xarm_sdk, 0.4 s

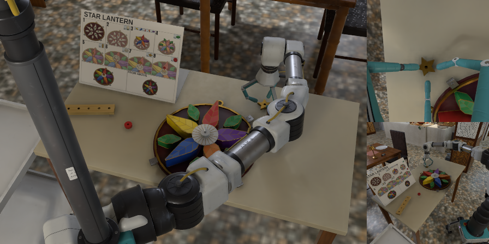R 518 -700 4, -1 1 -100, -51 86 1, 46, tips 0 -29 167, 26 15 167, -26 14 167. Base. Camera -441 -74 1304, 60 -19 -78, -34 -94 -4
arm.set_servo_cartesian([517.7, -699.6, 3.7, 179.4, -0.2, -149.3])
arm.set_gripper_position(224)
arm.move_thumb(0.0, -29.2, 167.2)
arm.move_index(25.6, 14.8, 167.3)
arm.move_middle(-25.8, 14.5, 167.4)
base.move(0.0, 0.0, 0.0)

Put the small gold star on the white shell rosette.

arm.set_servo_cartesian([518.2, -702.4, 2.7, 180.0, 0.0, -149.7])
arm.move_thumb(0.0, -29.2, 167.1)
arm.move_index(25.9, 14.4, 167.2)
arm.move_middle(-25.8, 14.8, 166.8)
base.move(0.1, 0.2, 0.0)
